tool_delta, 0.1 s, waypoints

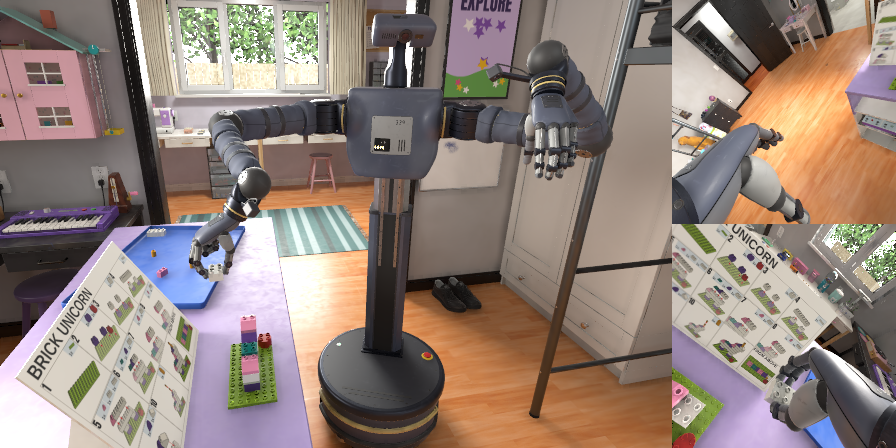R -276 430 806, 0 100 0, -96 0 -29, 26, tips 15 26 124, 24 67 125, 6 67 125, -10 43 56, -22 41 51. L 393 172 766, 0 100 0, 20 0 98, 96, tips 15 12 123, 21 -106 124, 4 -106 125, -13 -107 122, -28 -104 102. Base. Camera 614, 0 36 93, 100 0 0

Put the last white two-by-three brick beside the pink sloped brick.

R577450517500500503486t502525492i498488496m500487495r500500500l500500500 L499500500500500500500
